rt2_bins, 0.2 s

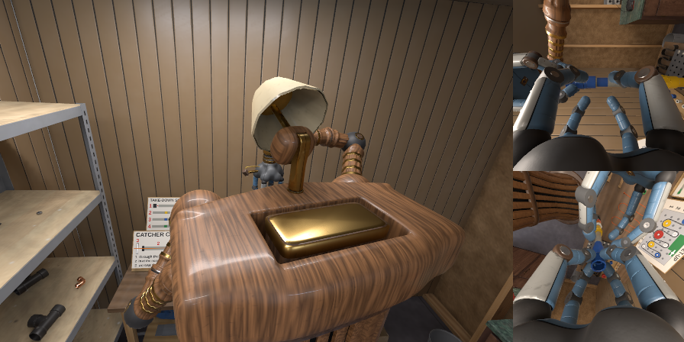R 413 -88 594, 0 0 -100, 77 -63 0, 22, tips 0 -20 177, 19 -2 179, 1 21 178, -20 0 179. L 423 -49 531, -27 -96 0, -68 19 -71, 58, tips 0 39 179, 39 0 179, 0 -39 179, -39 0 179. Base. Camera -453 298 1127, 86 -33 -39, -33 -94 5

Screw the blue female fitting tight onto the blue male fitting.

0 128 128 130 128 128 128 247 128 127 129 129 127 130 129 128 129 127 129 129 128 128 128 128 128 128 179 128 128 128 128 128 128 128 128 128 128 128 128 128 128 128
